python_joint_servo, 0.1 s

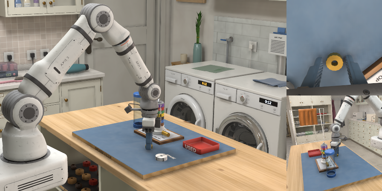R joints 9 39 108 0 33 40, 565 -80 35, -1 0 -100, 75 66 -1, 40. Torso joints 575. Camera -637 -1317 683, 66 70 -25, 73 -69 1
arm.servo_j([0.156, 0.687, 1.890, -0.006, 0.572, 0.703])
arm.gripper.move(0.040)
torso.move(0.575)

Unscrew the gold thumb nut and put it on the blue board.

arm.gripper.move(0.046)
